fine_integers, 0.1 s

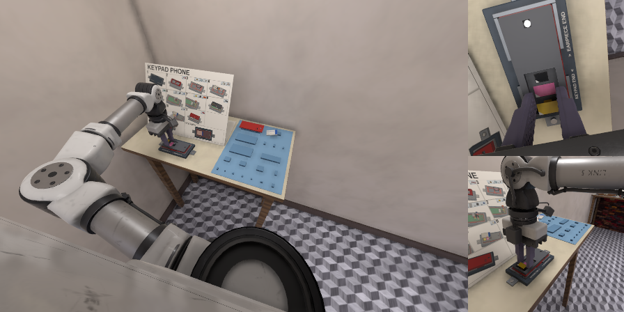R 652 437 36, 0 2 -100, -100 8 0, 25. Camera 244 20 530, 62 17 -77, 27 -96 0
65172,43675,3644,-21244,23015,231,2460

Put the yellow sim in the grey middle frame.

65171,43661,3541,-21248,23015,230,2860
